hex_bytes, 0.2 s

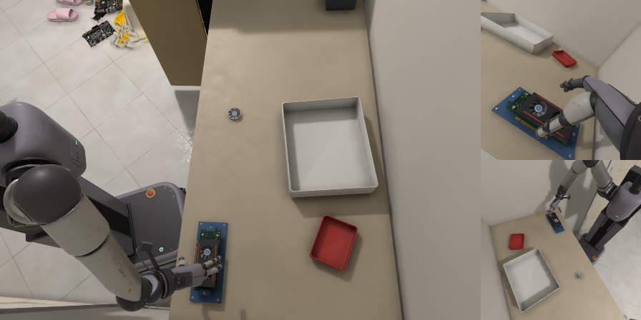R -192 840 87, 3 91 42, 100 0 -6, 81, tips 13 -11 103, 20 89 104, 5 90 105, -8 33 58. Base. Camera 948, -9 91 40, 99 10 0

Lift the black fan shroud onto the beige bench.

7B58048AA8008008000D280283C80C7FF7A680D7FF7C0800800800800800800800
